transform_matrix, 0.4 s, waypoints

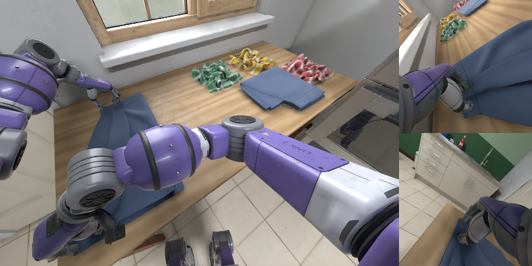R 202 251 826, -6 13 -99, -40 90 14, 31, tips 15 24 124, 21 70 125, 4 70 125, -12 70 122. L 650 300 829, -7 12 -99, -48 87 14, 31, tips 14 -24 124, 21 -69 125, 4 -70 125, -13 -71 122. Base. Head -9 54. Camera 182 -11 1213, 58 -9 -81, -15 -99 0
right matrix: -0.913 -0.403 -0.057 0.202 -0.407 0.905 0.127 0.251 0.001 0.139 -0.990 0.826; gripper: 0.031; thumb: 0.015 0.024 0.124; index: 0.021 0.070 0.125; middle: 0.004 0.070 0.125; ring: -0.012 0.070 0.122
left matrix: -0.875 -0.480 -0.068 0.650 -0.485 0.867 0.120 0.300 0.002 0.138 -0.990 0.829; gripper: 0.031; thumb: 0.014 -0.024 0.124; index: 0.021 -0.069 0.125; middle: 0.004 -0.070 0.125; ring: -0.013 -0.071 0.122
base: 0.000 0.000 0.000
head: -0.148 0.950

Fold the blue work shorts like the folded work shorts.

right matrix: -0.913 -0.403 -0.058 0.196 -0.407 0.905 0.127 0.264 0.001 0.139 -0.990 0.824; ring: -0.012 0.071 0.122
left matrix: -0.875 -0.480 -0.069 0.644 -0.485 0.866 0.120 0.314 0.002 0.139 -0.990 0.826; thumb: 0.015 -0.024 0.124; index: 0.021 -0.069 0.124
head: -0.150 0.948
